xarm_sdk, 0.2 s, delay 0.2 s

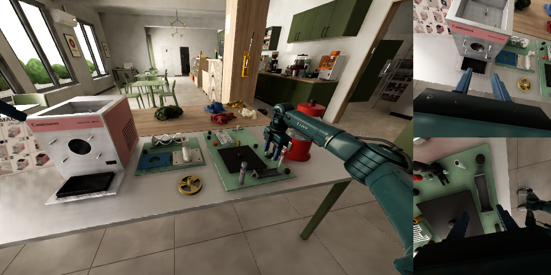R 570 -423 139, 0 0 -100, -100 0 0, 62. L 510 380 412, 64 0 -77, 0 -100 0, 43. Base. Camera 118 -19 531, 85 -18 -50, -20 -98 0
right.set_servo_cartesian([570.4, -422.6, 138.7, -179.9, 0.0, -90.0])
right.set_gripper_position(478)
left.set_servo_cartesian([510.4, 380.2, 412.5, -179.7, -39.8, -0.4])
left.set_gripper_position(332)
base.move(0.0, 0.0, 0.0)

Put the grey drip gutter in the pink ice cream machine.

right.set_servo_cartesian([566.4, -424.8, 98.7, -179.9, 0.0, -90.0])
left.set_servo_cartesian([510.5, 380.4, 412.4, -179.7, -39.8, -0.4])
base.move(-0.1, 0.0, 0.0)
